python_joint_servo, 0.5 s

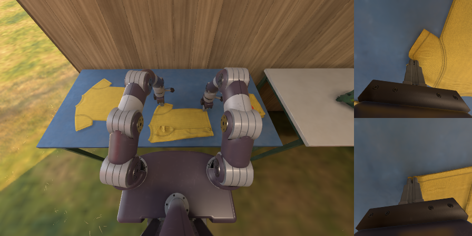R joints 2 45 24 78 -1 32 -97, 509 -208 15, 0 0 -100, -100 -10 0, 2. L joints -8 57 14 69 0 40 104, 554 115 15, 1 0 -100, -100 -10 -1, 1. Torso joints 692. Base. Head 0 60. Camera 9 0 751, 50 0 -87, 0 -100 0
right.servo_j([0.041, 0.791, 0.421, 1.369, -0.009, 0.557, -1.702])
right.gripper.move(0.002)
left.servo_j([-0.147, 0.990, 0.240, 1.205, 0.004, 0.694, 1.812])
left.gripper.move(0.001)
torso.move(0.692)
base.move(0.000, 0.000, 0.000)
head.move(0.000, 1.047)

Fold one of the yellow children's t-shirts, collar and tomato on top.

right.servo_j([0.046, 0.772, 0.422, 1.384, 0.007, 0.570, -1.720])
right.gripper.move(0.003)
left.servo_j([-0.148, 0.945, 0.247, 1.242, 0.004, 0.703, 1.814])
left.gripper.move(0.005)
